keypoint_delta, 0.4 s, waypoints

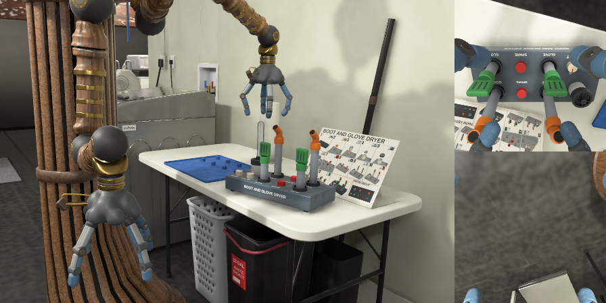R -260 455 901, 0 100 0, 58 0 82, 195, tips 0 -110 179, 109 0 179, 0 109 179, -109 0 179. L 153 169 1588, 0 100 0, -100 0 -5, 120, tips 0 70 179, 69 0 179, 0 -69 179, -69 0 179. Base. Camera 547, 0 20 98, 100 -2 0

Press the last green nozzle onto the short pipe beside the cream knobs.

done
